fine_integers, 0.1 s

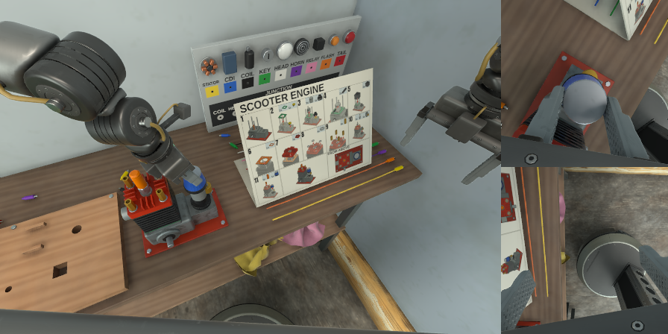R 428 -341 266, 0 0 -100, -76 -65 0, 110. L 432 157 176, 23 -25 -94, -73 -69 0, 42. Base. Camera 125 3 607, 61 3 -79, 5 -100 0
42801,-34116,26606,28543,-13083,0,11000,43160,15651,17635,27231,-11732,4782,4211,0,0,0

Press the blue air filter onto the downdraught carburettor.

42827,-34089,26603,28546,-13083,18,11000,43176,15646,16921,27234,-11715,4783,3074,1,0,0
